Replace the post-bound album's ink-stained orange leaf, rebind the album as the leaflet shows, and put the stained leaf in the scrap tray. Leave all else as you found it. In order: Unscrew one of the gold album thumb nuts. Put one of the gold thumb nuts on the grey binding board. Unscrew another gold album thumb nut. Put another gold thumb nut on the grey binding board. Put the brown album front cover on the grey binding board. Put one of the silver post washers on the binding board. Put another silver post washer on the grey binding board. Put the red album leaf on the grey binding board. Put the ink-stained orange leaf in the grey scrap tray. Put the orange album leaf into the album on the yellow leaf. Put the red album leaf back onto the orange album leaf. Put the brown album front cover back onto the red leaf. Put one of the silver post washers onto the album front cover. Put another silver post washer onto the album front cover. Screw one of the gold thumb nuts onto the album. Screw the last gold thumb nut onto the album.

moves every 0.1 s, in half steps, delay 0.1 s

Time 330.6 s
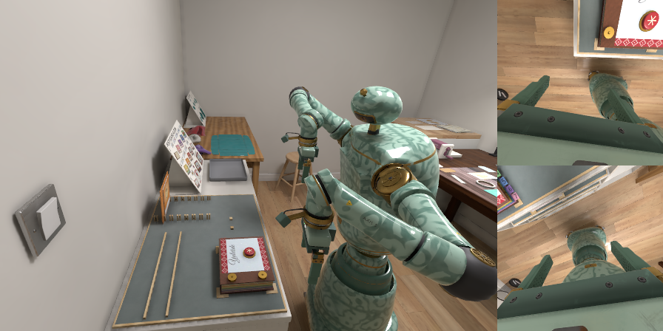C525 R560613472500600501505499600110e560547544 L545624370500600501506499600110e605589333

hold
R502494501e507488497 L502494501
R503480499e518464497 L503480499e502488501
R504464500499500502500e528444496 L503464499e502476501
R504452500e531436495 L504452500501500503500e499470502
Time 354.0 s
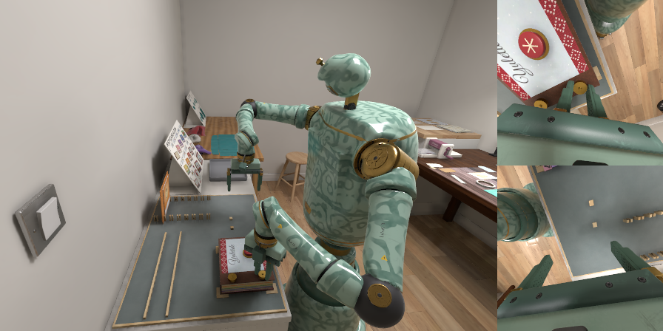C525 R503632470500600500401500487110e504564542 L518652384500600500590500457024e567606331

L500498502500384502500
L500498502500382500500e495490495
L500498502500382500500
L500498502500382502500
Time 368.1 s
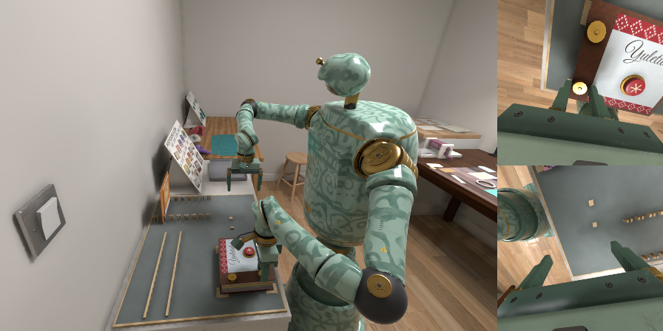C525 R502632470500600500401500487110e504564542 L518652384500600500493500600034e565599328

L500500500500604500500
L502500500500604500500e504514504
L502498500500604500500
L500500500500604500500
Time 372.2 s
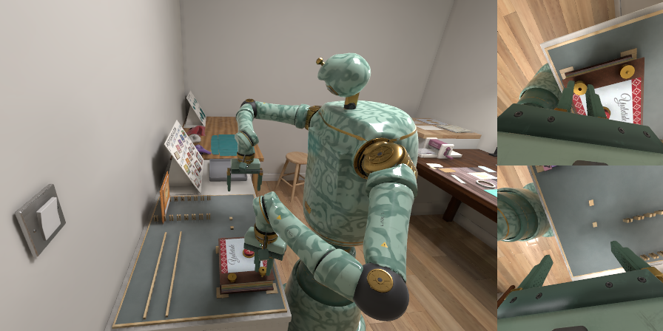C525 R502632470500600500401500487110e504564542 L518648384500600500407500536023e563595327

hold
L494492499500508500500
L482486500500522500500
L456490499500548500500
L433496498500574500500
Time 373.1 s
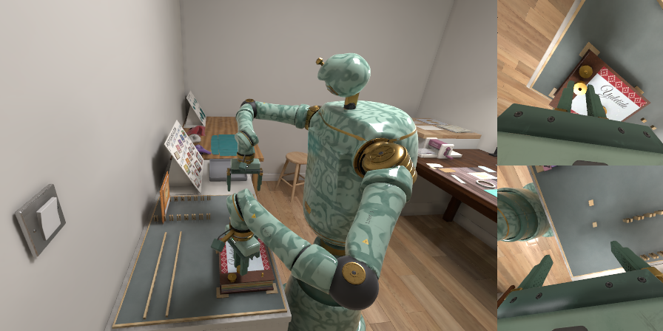C525 R502632470500600500401500487110e504564542 L499647383501600500454500589023e553599334

L413498496500598502500e452516554
L411498496500598502500
L411500494500598502500
L415502494500596502500
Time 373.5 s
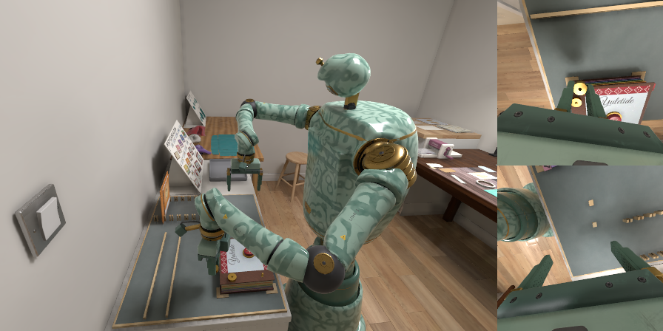C525 R502632470500600500401500487110e504564542 L480646383501600501527499596023e542602346

L425506497498584504500
L439514499498568504500
L466540498498540502500
L486566498498516502500
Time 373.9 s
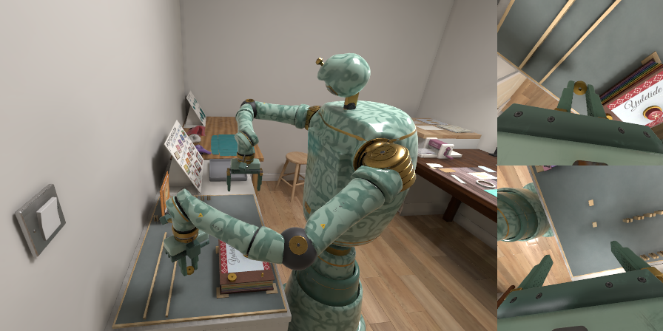C525 R502632470500600500401500487110e504564542 L464648382501600501579499562023e532601359

L496566498
L500552498
L502532500500500502500
L502518500
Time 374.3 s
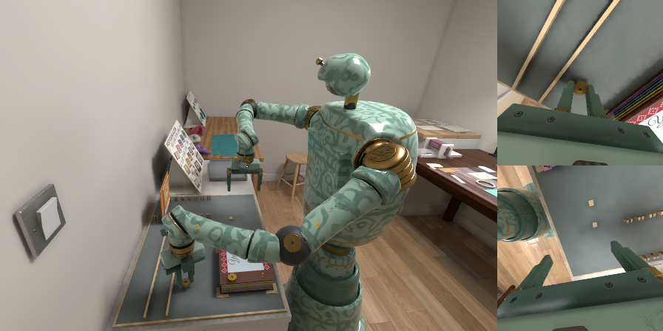C525 R502632470500600500401500487110e504564542 L461661382501600500583499556023e532605364

hold
hold
hold
L502500500500500500515
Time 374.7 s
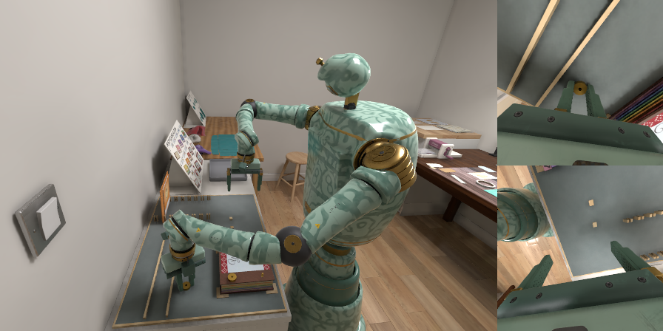C525 R502632470500600500401500487110e504564542 L462664382500600500583500556023e532606364

hold
L500500500
hold
L500492500
L500480500
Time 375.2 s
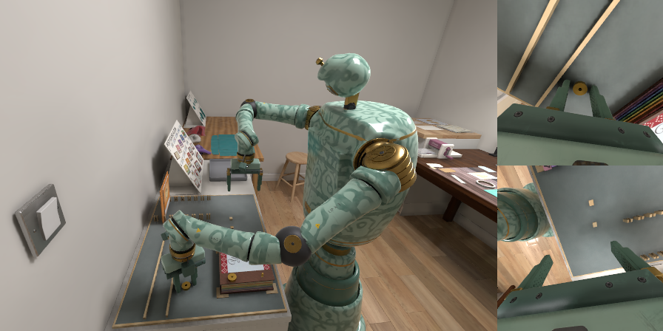C525 R502632470500600500401500487110e504564542 L462664382500600500583500556038e532606364

L502460500500502500500
L504440502500506500500
L510442501500524500500
L518460500500552500500
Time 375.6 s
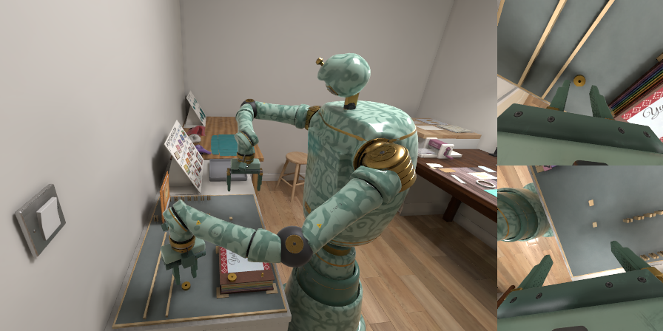C525 R502632470500600500401500487110e504564542 L462654382500600500586500552038e532604362

L526478499500576500500
L532486498500592498500
L536488500500598498500
L536490500500600500500
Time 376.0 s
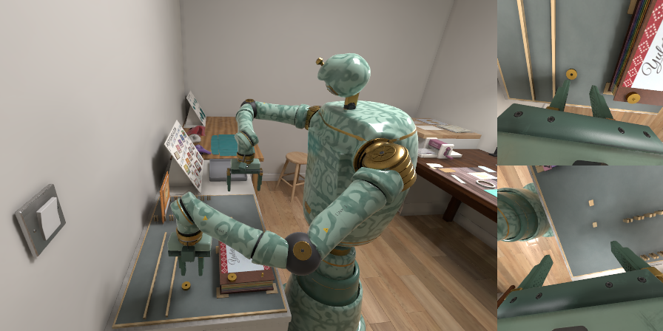C525 R502632470500600500401500487110e504564542 L468649382500600500600500494038e535604356

L534490500500600500500e522514483
L536490500500600498500e520514485
L536490500500600498500e520512484
L534490500500600498500e520510484
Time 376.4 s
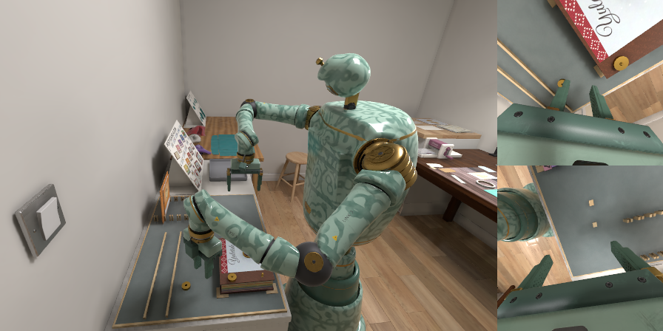C525 R502632470500600500401500487110e504564542 L476647382499600500567500426038e540606352

L534490500500598498500e520508485
L534490500502598498500e521508487
L536490500500598498500e523510487
L536490500500600500500e520500480
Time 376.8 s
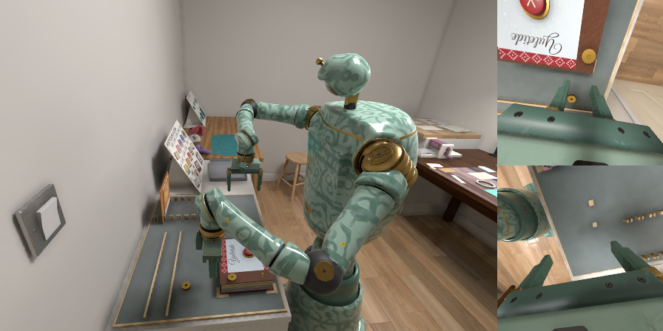C525 R502632470500600500401500487110e504564542 L483645381500600500498500400038e545609348

L534490498500600498500e519494476
L534488498500600498500e517490474
L534490500500596498500e518492478
L532490500500592498500
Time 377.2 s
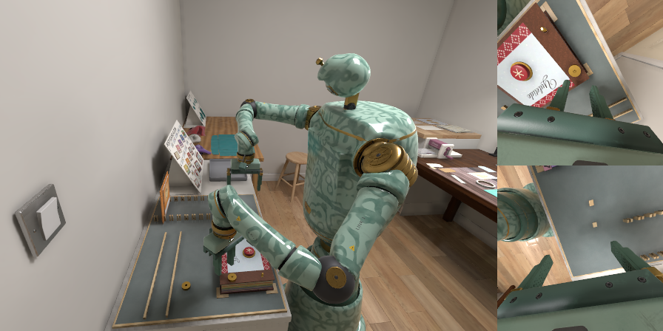C525 R502632470500600500401500487110e504564542 L491643381499600500429499429038e550608343

L526492501502574498500
L516496500502544498500
L508498499500522500500
hold
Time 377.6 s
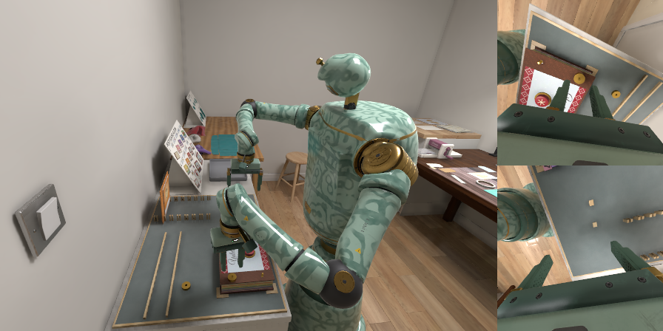C525 R502632470500600500401500487110e504564542 L496642381500600500405500469038e553608341

hold
hold
hold
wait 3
L500512500
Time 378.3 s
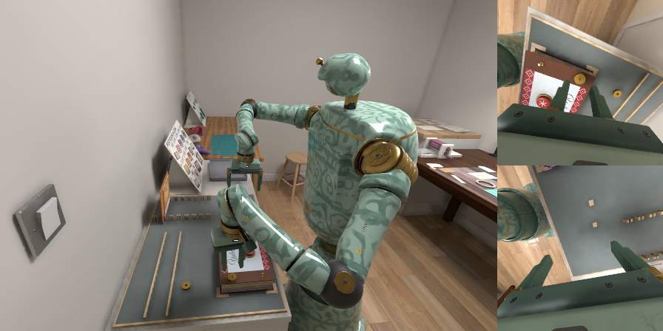C525 R502632470500600500401500487110e504564542 L496642381500600500404500471038e553609341

L502528500
L502540502
L500546500
L500536502e513532523
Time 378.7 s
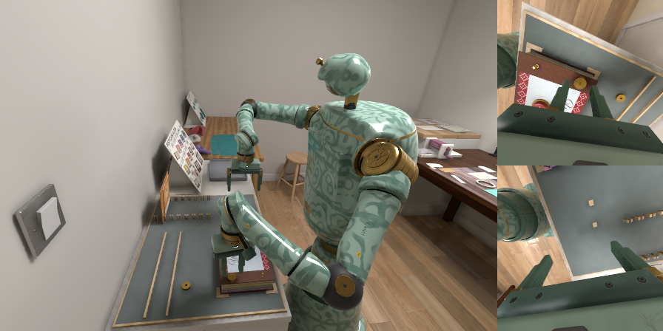C525 R502632470500600500401500487110e504564542 L496649381500600500404500471038e555613343

L502520500e508520515
L502508500
hold
hold
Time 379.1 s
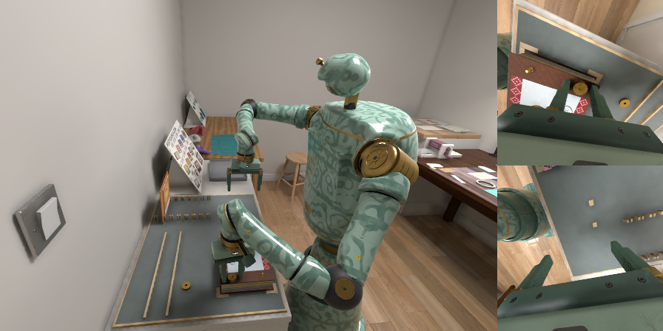C525 R502632470500600500401500487110e504564542 L496653381500600500404500471038e557617347

L500500500500500500462
hold
hold
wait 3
L500498500500452500500
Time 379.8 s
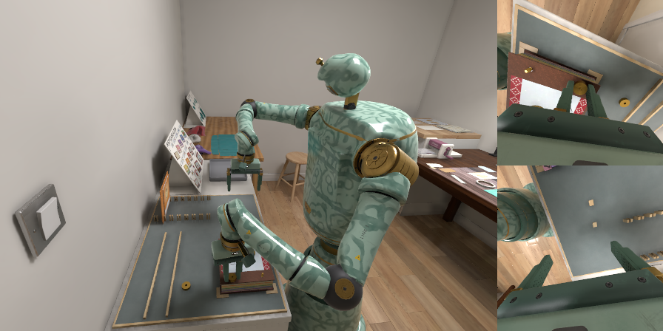C525 R502632470500600500401500487110e504564542 L496653381500600500404500470024e557617347

L500498500500402500500e494484487
L502498500500386500500
L502498500500384500500e496484486
L500498500498384500500
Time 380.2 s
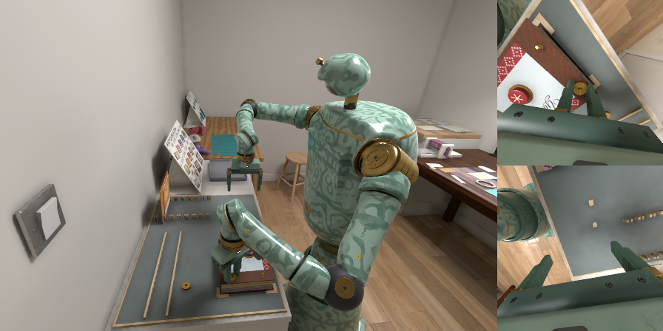C525 R502632470500600500401500487110e504564542 L496653381500600500436500423023e556615344

L500498500498384502500
L500498500498384502500e497488490
L500498500498384500500
L500498500500384500500
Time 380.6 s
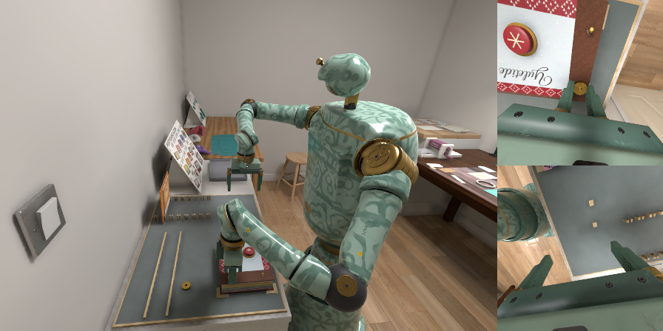C525 R502632470500600500401500487110e504564542 L496653381500600500518500402023e556611341

L500498500500384500500e497486492
L500498500498384500500
L500498500498386500500
L500498502500384500500e497488492
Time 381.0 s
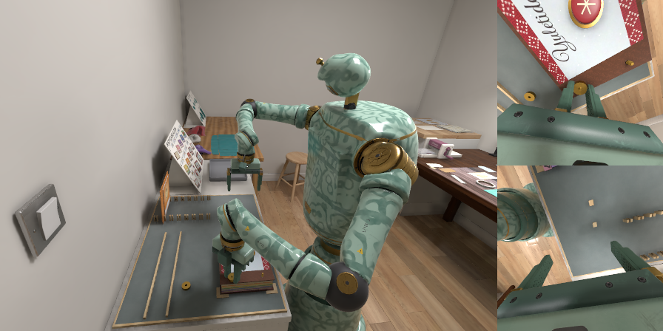C525 R502632470500600500401500487110e504564542 L496653381500600500588500452023e555608339

L500498502500384502500
L500498500498384502500
L500498500498384500500
L500498500500384500500e498492496
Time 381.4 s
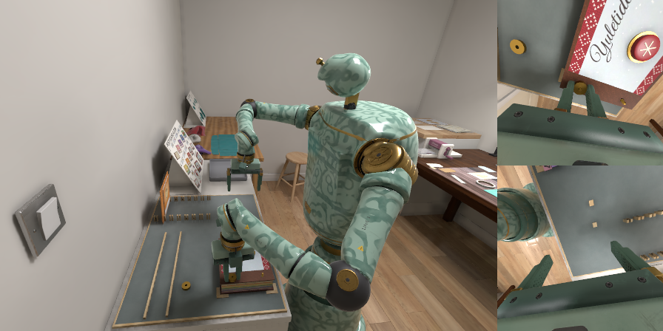C525 R502632470500600500401500487110e504564542 L496653381500600500593500537023e554605338

L500498500500384502500
L500498500498386502500
L500498500498386502500
L500498500500384502500
